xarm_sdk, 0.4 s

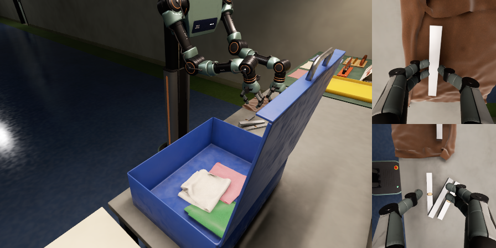R 551 -111 931, 8 34 -94, 100 0 9, 45, tips 0 -32 145, 12 31 147, -12 31 146. L 586 128 847, 3 1 -100, -100 5 -3, 14, tips 0 15 145, 12 -16 146, -12 -16 146. Base. Camera 978 -1125 1458, -56 63 -54, 75 67 0
right.set_servo_cartesian([550.9, -110.8, 931.4, 174.6, -19.9, 91.6])
right.set_gripper_position(305)
right.move_thumb(0.0, -31.6, 145.2)
right.move_index(11.5, 30.7, 146.5)
right.move_middle(-11.5, 30.8, 146.5)
left.set_servo_cartesian([586.5, 127.6, 846.9, -178.6, 0.4, -92.7])
left.set_gripper_position(95)
left.move_thumb(0.0, 15.3, 144.7)
left.move_index(11.5, -15.9, 146.1)
left.move_middle(-11.5, -15.9, 146.1)
base.move(0.0, 0.0, 0.0)

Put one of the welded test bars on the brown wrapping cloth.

right.set_servo_cartesian([550.7, -111.0, 931.5, 174.6, -19.9, 91.6])
right.move_thumb(0.0, -32.2, 145.4)
right.move_index(11.5, 31.4, 146.5)
right.move_middle(-11.5, 30.8, 146.7)
left.set_servo_cartesian([585.7, 127.5, 840.3, -178.3, 0.0, -92.7])
left.set_gripper_position(0)
left.move_thumb(0.0, -8.6, 132.6)
left.move_index(11.5, 4.9, 137.2)
left.move_middle(-11.5, 4.9, 137.3)
base.move(0.0, -0.2, 0.0)
